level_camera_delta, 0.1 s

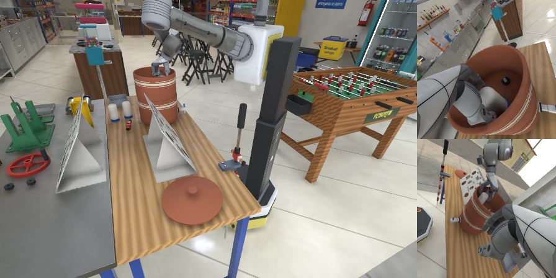R -229 292 1572, 0 100 0, -30 0 -95, 36, tips 14 25 134, 25 77 136, 6 77 136, -11 43 71. L -264 392 1249, 1 100 0, 88 -1 -47, 37, tips 13 -14 134, 16 -88 136, 7 -47 80, -11 -43 71. Base. Camera 1481, 2 54 84, 100 -4 0

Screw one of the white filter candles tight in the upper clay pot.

R500500501500500500501t500500500i500500499m500500500r500500500 L498499502499448501501t500500500i500500500m500500500r500500500 B500500500
